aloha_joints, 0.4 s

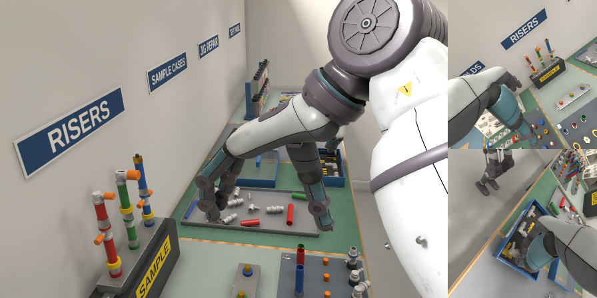R joints 78 91 -63 99 106 -67 -98, 562 -634 73, 28 -33 -90, -6 93 -36, 2, tips 22 41 153, 24 72 155, 9 56 81. L joints 89 70 -20 119 78 -106 35, 584 419 445, 0 0 -100, -100 0 0, 119, tips 22 14 152, 30 -130 154, 6 -130 154. Torso joints 458. Base. Camera 494 798 714, 33 -85 -41, -94 -33 -6
[1.559, 1.217, -0.344, 2.070, 1.359, -1.846, 0.613, 1.00, 0.022, 0.014, 0.152, 0.030, -0.130, 0.154, 0.006, -0.130, 0.154, 1.359, 1.596, -1.101, 1.732, 1.853, -1.165, -1.713, 0.02, 0.022, 0.041, 0.153, 0.024, 0.072, 0.155, 0.009, 0.056, 0.081, 0.458, 0.000, 0.000, 0.000]

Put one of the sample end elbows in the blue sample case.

[1.559, 1.217, -0.344, 2.069, 1.359, -1.845, 0.613, 1.00, 0.022, 0.014, 0.152, 0.030, -0.130, 0.154, 0.006, -0.130, 0.154, 1.330, 1.588, -1.122, 1.708, 1.868, -1.095, -1.704, 0.00, 0.022, 0.046, 0.152, 0.025, 0.067, 0.154, 0.009, 0.056, 0.081, 0.458, 0.000, 0.000, 0.000]
